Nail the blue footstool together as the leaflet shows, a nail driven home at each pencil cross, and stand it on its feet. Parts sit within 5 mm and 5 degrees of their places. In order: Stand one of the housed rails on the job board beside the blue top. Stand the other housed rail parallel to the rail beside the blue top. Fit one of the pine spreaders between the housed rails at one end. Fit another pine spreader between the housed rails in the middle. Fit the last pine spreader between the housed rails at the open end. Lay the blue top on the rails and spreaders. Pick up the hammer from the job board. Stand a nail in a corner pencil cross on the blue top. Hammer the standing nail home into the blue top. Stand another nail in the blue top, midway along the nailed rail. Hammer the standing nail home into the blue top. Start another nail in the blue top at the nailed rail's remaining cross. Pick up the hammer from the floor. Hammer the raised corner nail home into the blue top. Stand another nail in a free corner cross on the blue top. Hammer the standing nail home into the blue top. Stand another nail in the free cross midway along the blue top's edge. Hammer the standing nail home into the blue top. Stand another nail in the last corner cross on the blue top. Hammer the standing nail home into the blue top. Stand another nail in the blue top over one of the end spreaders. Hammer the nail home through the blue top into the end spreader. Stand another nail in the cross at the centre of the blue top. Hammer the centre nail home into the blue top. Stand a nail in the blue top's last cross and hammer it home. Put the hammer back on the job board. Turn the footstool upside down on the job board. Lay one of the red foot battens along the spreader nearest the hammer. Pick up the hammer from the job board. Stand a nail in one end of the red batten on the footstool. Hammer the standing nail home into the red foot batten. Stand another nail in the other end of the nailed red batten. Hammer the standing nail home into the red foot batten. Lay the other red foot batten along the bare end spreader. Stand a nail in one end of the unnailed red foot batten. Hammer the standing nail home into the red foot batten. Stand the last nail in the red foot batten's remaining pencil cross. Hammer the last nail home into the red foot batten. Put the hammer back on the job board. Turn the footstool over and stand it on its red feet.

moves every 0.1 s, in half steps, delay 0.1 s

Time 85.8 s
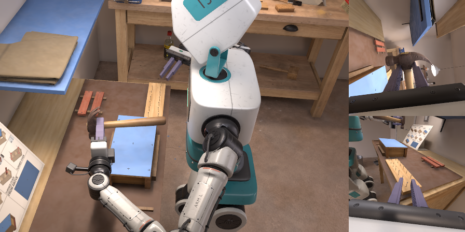C542 R505769616449534421416500555024e589734614 L452725485488500599500400500031e517721369

hold
hold
R500502500500500500492
R494516495e497496505
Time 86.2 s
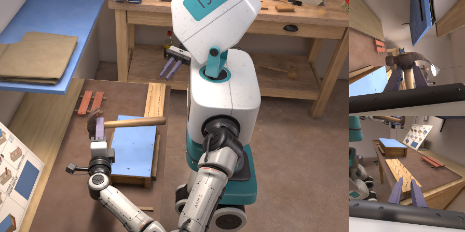C542 R505769616449534421416500555024e589736613 L452725485488500599500400500031e517721369

R489528491e497490509
R489526487
R489518487
R493508490
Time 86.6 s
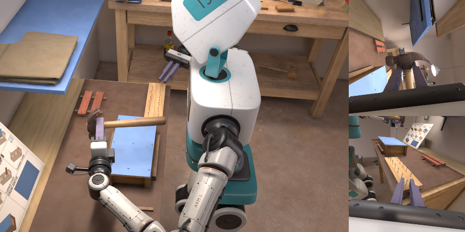C542 R503774614449534421416500554016e588736614 L452725485488500599500400500031e517721369

hold
R502500499
R503500501500500500484
hold
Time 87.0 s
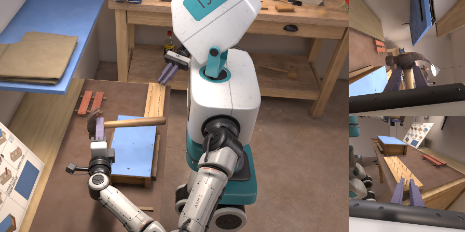C542 R502775613449534421416500555007e588736614 L452725485488500599500400500031e517721369

hold
hold
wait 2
R501496497 L513502489500504500500
R501490497 L528510476500508500500e525508492
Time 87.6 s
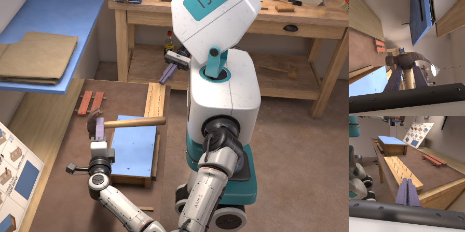C542 R502775613449534421416500555003e589736614 L452725485489500599500400500031e517721369

R501472497499498498500 L541516464502510499500e537514490
R498454492 L546520458502512499500e541512489
R492444473500500500500 L540518462500510500500e535506491
R484438450e529478493 L531514471500508500500e527504493
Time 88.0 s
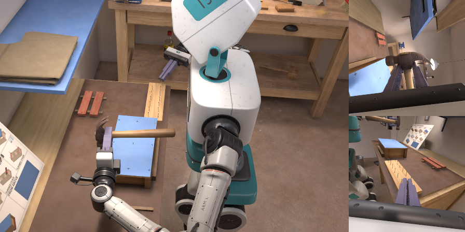C542 R502766611450535421416501554003e591733614 L461729476496501600500400501031e526723366

R476434432e530468497 L520506485
R471436421e524472497
R468458412e520474498
R467482401e516464505
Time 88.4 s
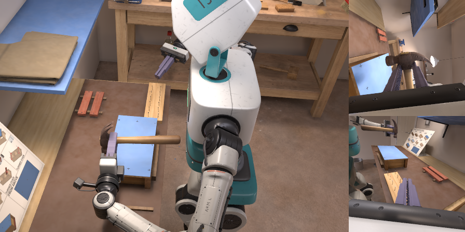C542 R496754594449535421416500554003e597726613 L464730474498501600500400501031e528723366

R465496396e507466510
R464500394e497480511
R464502394e487494512
R464502394e476498518
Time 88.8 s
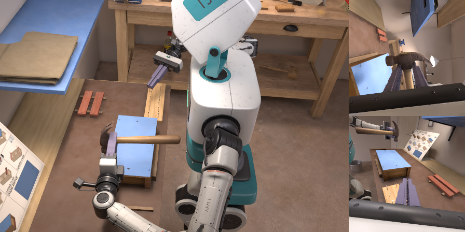C542 R488753571450534421416501554003e596721616 L464730474498501600500400501031e527723366

R462500394e461494529
R460502395e437474547 L500498500
R457502398e407446565
R457502405e379432568
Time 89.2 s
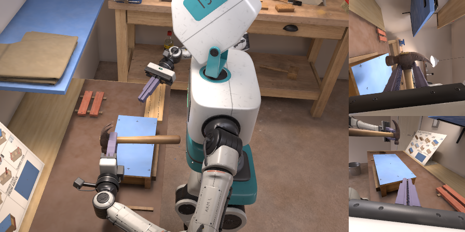C542 R479753547450534421416501554003e582715626 L464730474498501600500400501031e527723366

R468502432e399448547
R482502462e433472521
R488500476e454480513
R489502478
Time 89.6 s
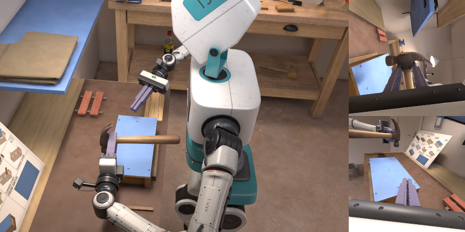C542 R474753536449534421416501554003e565707633 L464730474498501600500400501031e527723366

R487502479
R487500479
R489498478
R488498476
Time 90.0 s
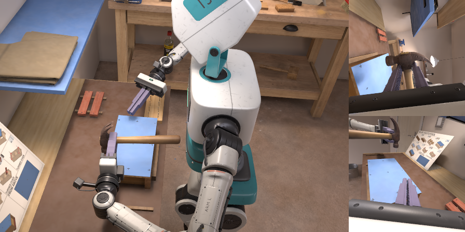C542 R471753531449534421416500554003e555703635 L464730474498501600500400501031e527723366

R489500478
R490502482e462488499
R493500483e466492498 Le501500502
R494504481e463496497
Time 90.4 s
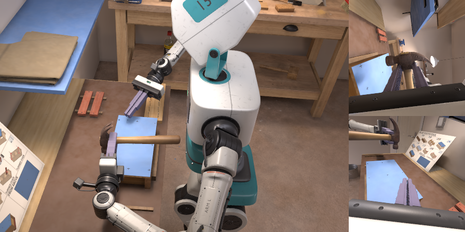C542 R469752528449534421416500554003e547700635 L464730474498501600500400501031e527723366

R493510477e469512495
R492506473e473526496
R493504473e480532496
R492502473e484536497
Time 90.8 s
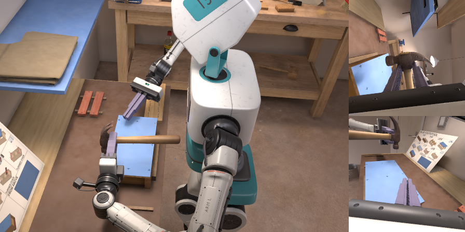C542 R468754524450535421416500554003e543703634 L464730474498500600500400500031e528723366

R490498476e484532495
R490498480
R490498482
R490498476
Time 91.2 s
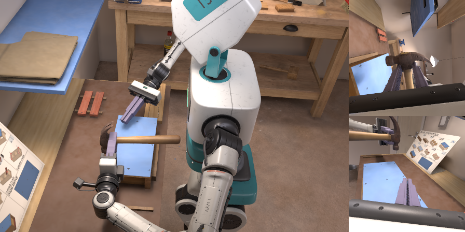C542 R466754519449534421416500554003e539709633 L464730474498501600500400501031e528723366

R488500443
R486502408
R479500393
R477498396
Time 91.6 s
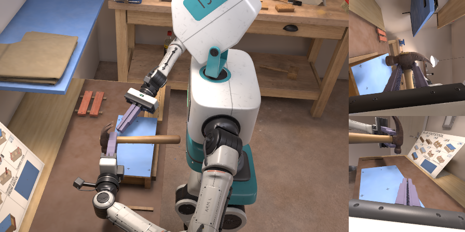C542 R463754501449534421416500554003e524724625 L464730474498501600500400501031e528723366

R480498412
R483500434
R491500465
R499500490
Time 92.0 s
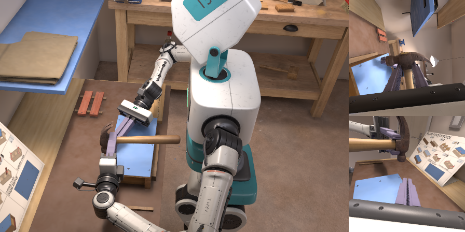C542 R459754487449534421416500554003e511734613 L464730474498501600500400500031e528723366

hold
hold
R498502480500500500505
R495504458
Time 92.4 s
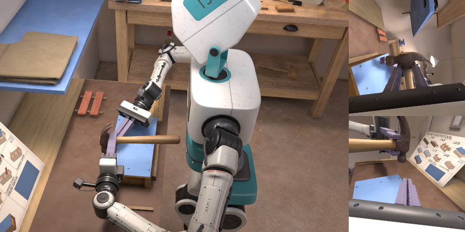C542 R459754485449534421416500554003e510735612 L464730475498501600500400501031e528723366

R494504443
R493504439
R495506445
R496508459
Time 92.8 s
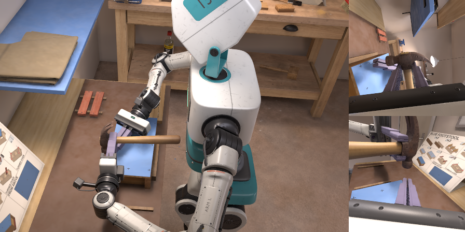C542 R457755473449534421416500554003e503741600 L464730474498501600500400501031e528723366

R498506480
R501504496
R501504502
R501506502
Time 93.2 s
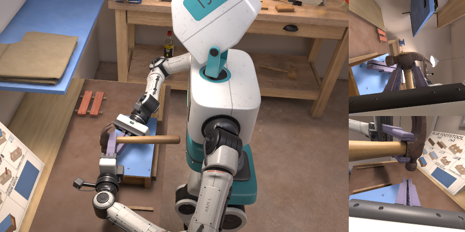C542 R457756470449534421416500554003e502743597 L464730474498501600500400501031e528723366

R501510502
R501514502502500499500
R501520502
R501522502
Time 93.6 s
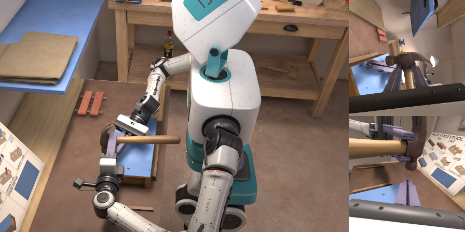C542 R457757470449533421416500554004e503743598 L464730474498501600500400501031e528723366

R501522502503500497505
R501522502
hold
R501514502503502497505
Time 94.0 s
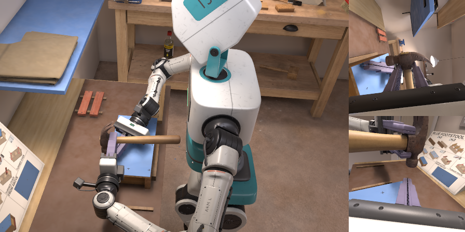C542 R457759470449533421416500554002e504744598 L464730474498501600500400501031e528723366

hold
R499508503
hold
R499508503502500499500
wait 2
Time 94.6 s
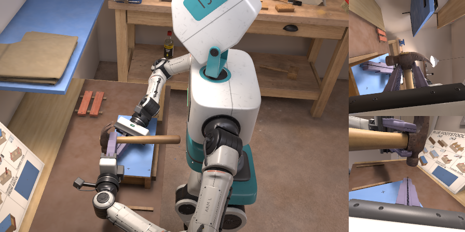C542 R457759470449533421416500554002e504744598 L464730474498500600500400500031e528723366

hold
Le504520507
Le509540514
L500498500502502499500e510550518
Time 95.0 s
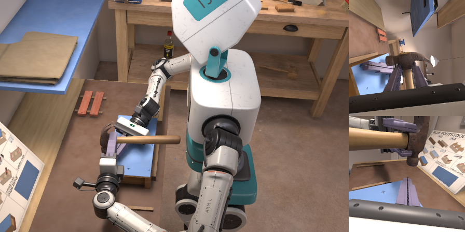C542 R457759470449533421416500554002e504744598 L464730474498501600500400501031e529727367

Le511554522
Le511558528
Le514560531
Le512562538
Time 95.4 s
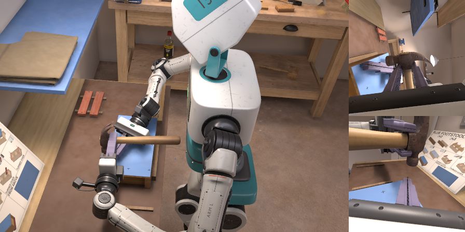C542 R457759470449533421416500554002e504744598 L464730474499500600500400500031e531739373

Le510564545
Le508564550
Le506564557
Le502562565
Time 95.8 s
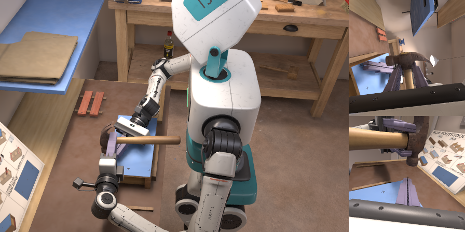C542 R457759470449533421416500554002e504744598 L464730474499500600500400500031e532752383

Le498552561
hold
hold
hold
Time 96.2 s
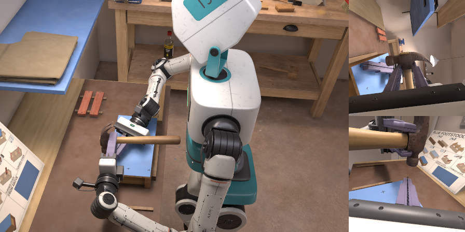C542 R457759470449533421416500554002e504744598 L464730474499500600500400500031e532759391

L503436484529498524500
L509386468552498544500
L508414472537500532500
L500492494508500506500
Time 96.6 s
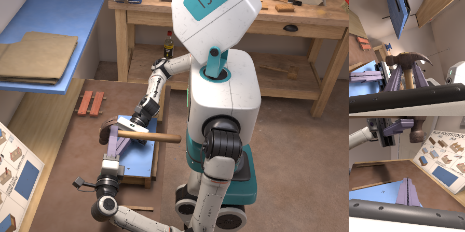C542 R457759470449533421416500554002e504744598 L465715470501477597520405477031e532764398

L485636517470500465500
L481722527450500440500
L497546503491500486500
L515322481540500546500
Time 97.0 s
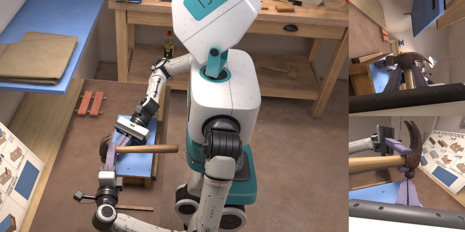C542 R457760470449534421416500554002e504744598 L463738472498493600500400493031e536763395

L519320479538500547500
L508454493510500512500
L486632515474500464500
L479722526452500442500
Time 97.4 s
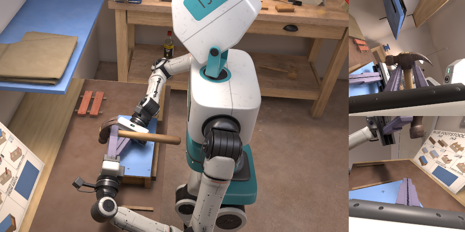C542 R457760470449534421416500554002e504744598 L464728471499487599509401487030e534763396

L497544505492500488500
L515330483535500544500
L511384496512500524500
L498544520472500479500
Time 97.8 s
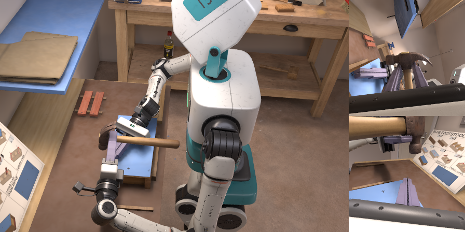C542 R457760470449534421416500554002e504744597 L464722472499487599513402487031e533762396

L491578518473498473500
L495530506
L500504500497500499500
hold
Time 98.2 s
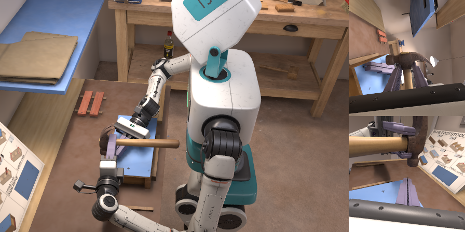C542 R457760470449534421416500554002e504744598 L463732474498500600501400500031e534760392

L501488497505500503500
L506434486528502516500
L513390475547504529500
L510416478536502522500
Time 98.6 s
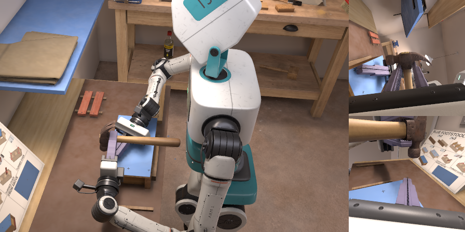C542 R457760470449534421416500554002e504744598 L465720471500481598512402482031e533763397

L501490496509500501500
L486636517470500465500
L481722525448502443500
L497548503492502488500
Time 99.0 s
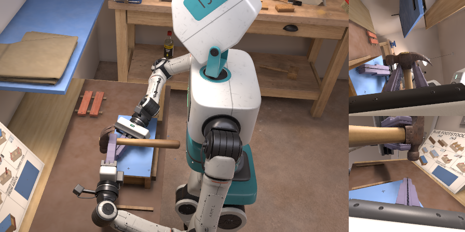C542 R457760470449534421416500554002e504744598 L463742473499496600493400496031e536762395

L515326481539498544500
L517322482537498545500
L509452495510502512500
L486632515474500464500
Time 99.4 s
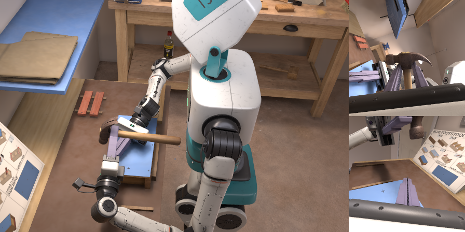C542 R457760470449534421416500554002e504744598 L465718470501478598514403478031e533764398

L478722524450500442500
L497546503492500488500
L515334483535500544500
L511384496511500528500
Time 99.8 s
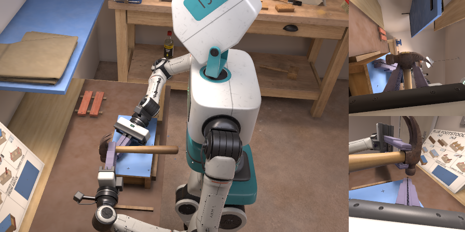C542 R457760470449534421416500554002e504744598 L464726471499484599507402484031e534763397

L498538520469500487500
L491574518470498478500
L495530506
hold
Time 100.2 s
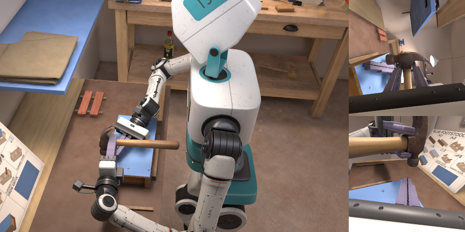C542 R457760470449534421416500554002e504744598 L463733474498500600499400500031e533760392

hold
R500502500502500499512
hold
hold
hold
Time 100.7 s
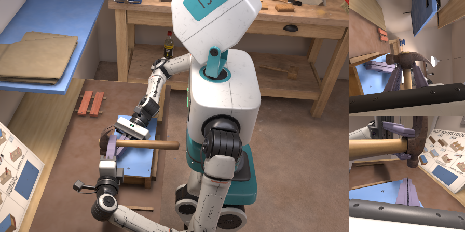C542 R457760470449535421416500554007e504744598 L463733474498501600499400501031e533760392

hold
hold
R503498503
R511494515
R520488531
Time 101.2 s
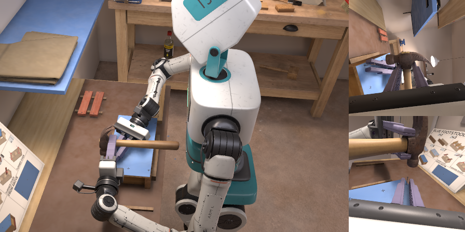C542 R458760471449535421416500554014e504744599 L463733474498500600499400500031e533760392

R529484545498494501500
R533486550500484500500
R533494550500474500500
R532500549500470500500
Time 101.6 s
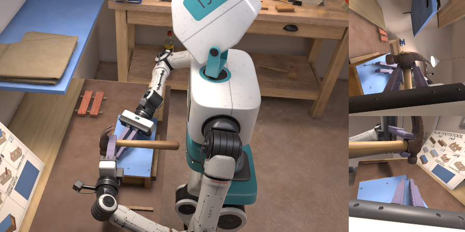C542 R464757481455535418412499547014e509733612 L463733474498500600499400500031e533760392

R523504541499474498500
R516504531499480498500
R509512516500488500500
R504520505
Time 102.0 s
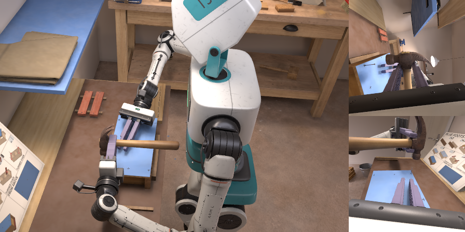C542 R469758489470534411405500532014e509718619 L463733474498500600499400500031e533760392

R501520502
R500514500
R500514500
R499514503
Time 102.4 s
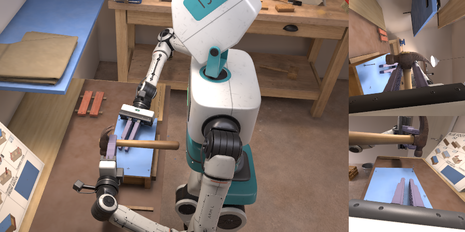C542 R469760489471533410405500530014e510720619 L464733474498500600500400500031e533760392

hold
hold
L505430488532502515500
L509374476557502528500
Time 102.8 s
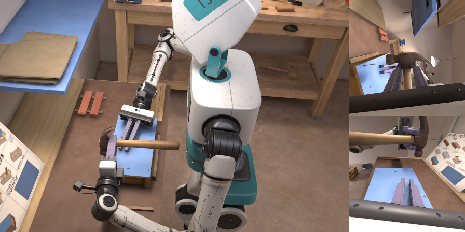C542 R469761489471533410405500530014e510720619 L464727473499491600504400491031e533761395

L507406481542502520500
L499488496511500501500
L486636517470500465500
L483724526448500443500
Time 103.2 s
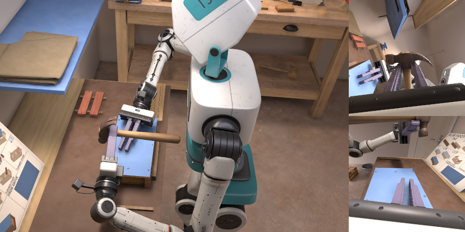C542 R469761489471533410405500530014e510720619 L463728472499484599502401484030e535764398

L497548505491500486500
L512322479541500544500
L514320479537500545500
L506452494508500512500
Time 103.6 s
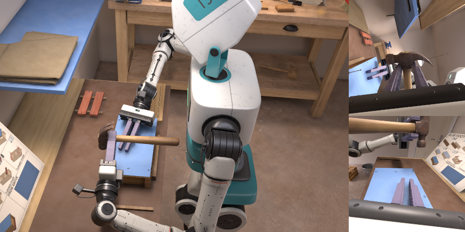C542 R469761489471533410405500530014e510720619 L465717471501476597511404476031e532764399

L488632514473500467500
L481724525452500442500e534484462
L497548505492500488500
L514324479539500544500
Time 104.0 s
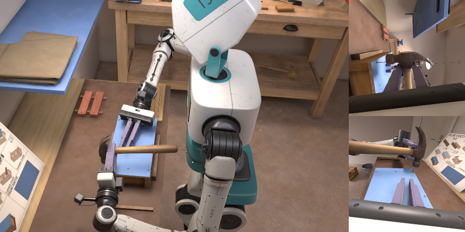C542 R469761489471533410405500530014e510720619 L463739473498490600492401490031e537763396

L515320481537500545500
L507454496510500512500
L486632515472500465500
L481724525450500442500
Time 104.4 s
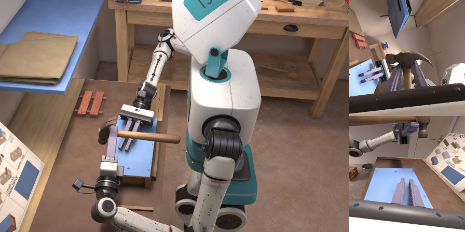C542 R469761489471533410405500530014e510720619 L463729472499485599500401485030e535763397

L497548503492500488500
L512324479539498544500
L514320479537500545500
L507454496511502513500
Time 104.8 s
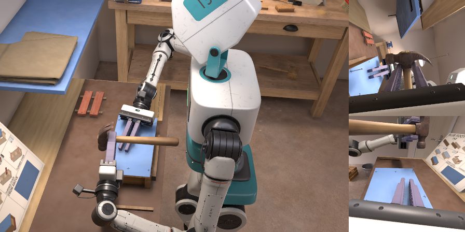C542 R469761489471533410405500530014e510720619 L465718471501477597510403477030e532764398

L486634517475500466500
L481724525450498442500
L499546503490500488500
L513334481535500544500
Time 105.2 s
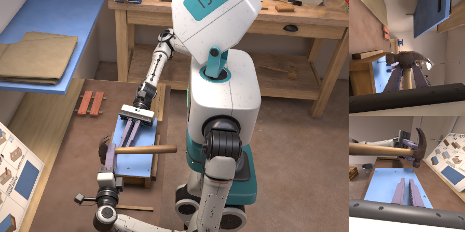C542 R469761489471533410405500530014e510720619 L463740473498492600492401492031e537763396

L506388494512500532500
L499552515467500496500
L493586513468498485500
hold
